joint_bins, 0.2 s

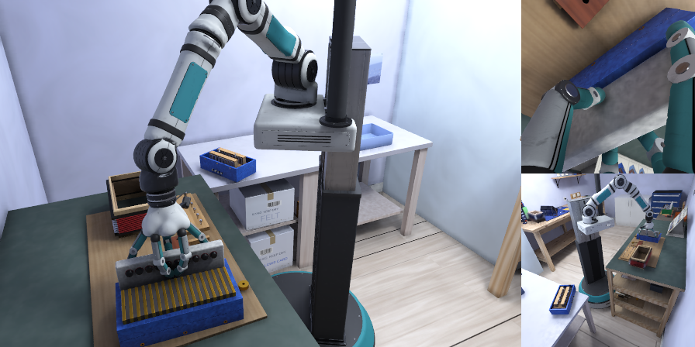R joints -63 48 91 18 35 -68, 305 571 944, -10 19 -98, -42 88 22, 19, tips 0 -19 146, 94 -30 143, 8 15 146, -7 15 147, -94 -31 143. Torso joints 800. Base. Camera 36 1231 1510, 10 -89 -44, -99 -10 -1

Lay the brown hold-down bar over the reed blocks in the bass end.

128 128 128 128 128 128 7 128 128 128 126 129 129 128 128 128 128 128 128 129 128 128 128 128 128 128
